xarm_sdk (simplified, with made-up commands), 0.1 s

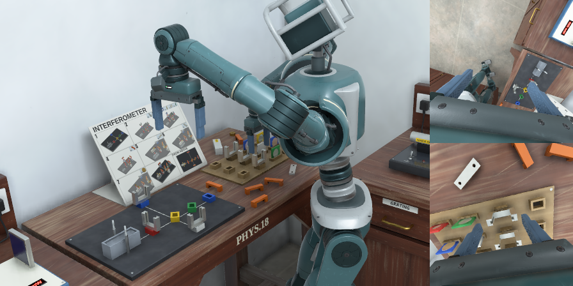R 231 -409 947, 0 0 -100, 58 81 0, 78. L 360 378 1329, 0 1 -100, 89 -46 0, 110. Base. Camera 90 1652 1824, 14 -91 -38, -99 -12 -7
right.set_servo_cartesian([230.6, -409.4, 946.6, -180.0, -0.1, 144.6])
right.set_gripper_position(604)
left.set_servo_cartesian([360.2, 378.0, 1329.0, -179.9, -0.6, 62.4])
left.set_gripper_position(850)
base.move(0.0, 0.0, 0.0)

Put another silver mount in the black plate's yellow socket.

right.set_servo_cartesian([231.2, -408.8, 940.8, -179.9, -0.1, 144.5])
base.move(-0.1, 0.2, 0.0)
